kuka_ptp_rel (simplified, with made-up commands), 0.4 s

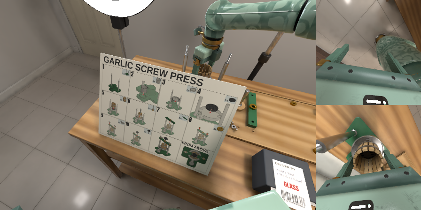R joints -65 140 61 74 132 -88 31, 595 -311 926, 1 0 -100, 41 -91 0, 86. L joints -35 32 7 125 56 -95 41, 193 363 656, 0 0 -100, 0 -100 0, 110. Torso joints 273. Base. Camera 167 -18 1302, 61 -14 -78, -23 -97 0

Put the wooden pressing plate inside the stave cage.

R: PTP_REL {A1 3.60, A2 -0.59, A3 -0.52, A4 0.81, A5 2.91, A6 -3.23, A7 0.95}
